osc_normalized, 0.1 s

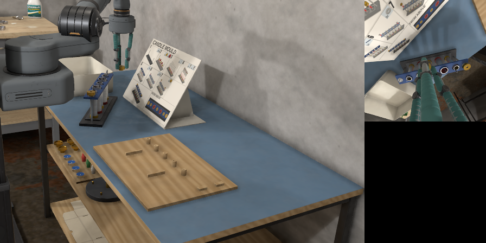R 511 446 202, -1 1 -100, -4 -100 -1, 30. Base. Camera -216 -1274 693, 48 80 -37, 87 -50 5

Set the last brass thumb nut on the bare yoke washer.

[0.000, 0.000, 0.000, 0.000, 0.000, 0.000, 0.65, 0.000, 0.110, 0.000]
